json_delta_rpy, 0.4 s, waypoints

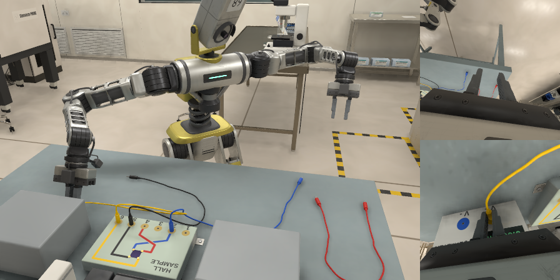R 310 -593 50, 38 -32 -87, 65 76 0, 11. L 374 376 164, 30 -30 -91, 71 71 0, 34. Base. Camera 1210 -574 684, -80 39 -46, 45 89 -2

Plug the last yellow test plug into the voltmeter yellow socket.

{"right": {"position": {"x": 0.0, "y": -0.8, "z": 0.1}, "rotation": {"roll": 0.0, "pitch": 0.2, "yaw": -0.1}, "grip": 0.19}, "left": {"position": {"x": 0.9, "y": -0.8, "z": 0.0}, "rotation": {"roll": 0.1, "pitch": 0.1, "yaw": 0.0}}, "base": {"forward": 0.4, "left": -0.4, "turn_left": 0.0}}
